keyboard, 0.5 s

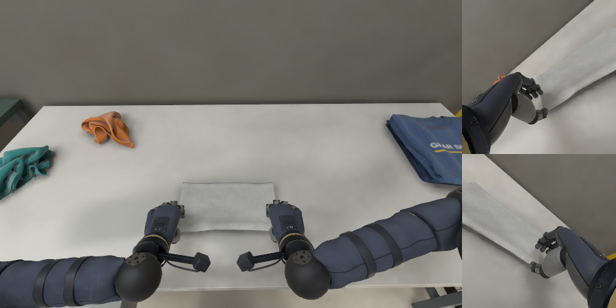R 111 563 254, -1 95 30, -1 -30 95, 32, tips 15 23 124, 21 70 125, 4 70 125, -13 71 121, -28 73 109. L -140 563 251, 0 95 30, 1 30 -95, 32, tips 15 -23 124, 21 -70 126, 4 -70 125, -12 -71 121, -28 -72 109. Base. Head 0 48. Camera 1416, 0 74 67, 100 0 0

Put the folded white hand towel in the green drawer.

R> a1 r13 s1 k12 L> d1 r13 s3 k12 x1
